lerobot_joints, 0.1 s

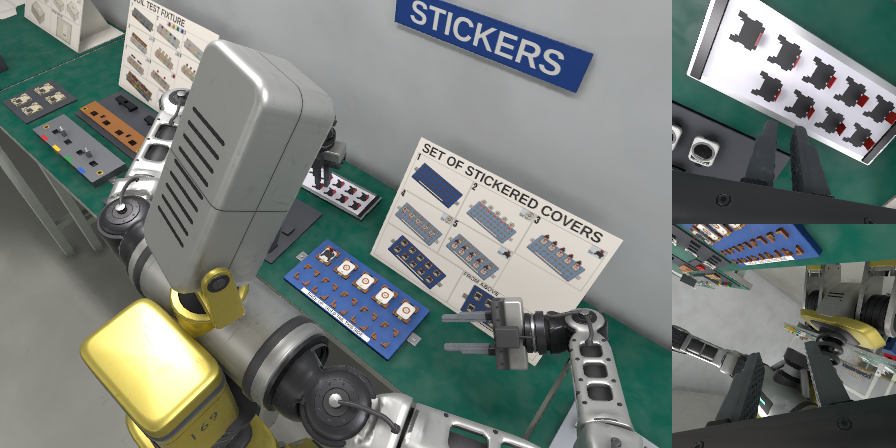R joints 101 74 -118 97 -21 90 -150, 316 -247 155, -46 82 -35, -55 -57 -61, 39. L joints 93 41 -102 80 -85 80 -122, 521 239 62, 0 -1 -100, 33 -94 0, 14. Torso joints 376. Base. Camera -105 -349 899, 49 42 -76, 65 -76 0
{"right_j1.pos": 100.9, "right_j2.pos": 73.8, "right_j3.pos": -118.5, "right_j4.pos": 97.1, "right_j5.pos": -20.8, "right_j6.pos": 89.7, "right_j7.pos": -150.3, "right_grip.pos": 35, "left_j1.pos": 93.2, "left_j2.pos": 40.8, "left_j3.pos": -102.4, "left_j4.pos": 80.1, "left_j5.pos": -85.5, "left_j6.pos": 80.2, "left_j7.pos": -122.0, "left_grip.pos": 13, "t1.pos": 375.9, "forward.pos": 0.0, "left.pos": 0.0, "turn_left.pos": 0.0}

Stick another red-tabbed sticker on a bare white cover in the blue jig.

{"right_j1.pos": 100.9, "right_j2.pos": 73.8, "right_j3.pos": -118.5, "right_j4.pos": 97.1, "right_j5.pos": -20.8, "right_j6.pos": 89.7, "right_j7.pos": -150.3, "right_grip.pos": 35, "left_j1.pos": 91.9, "left_j2.pos": 40.2, "left_j3.pos": -102.2, "left_j4.pos": 75.9, "left_j5.pos": -86.0, "left_j6.pos": 79.5, "left_j7.pos": -134.3, "left_grip.pos": 13, "t1.pos": 375.9, "forward.pos": 0.0, "left.pos": 0.0, "turn_left.pos": 0.0}
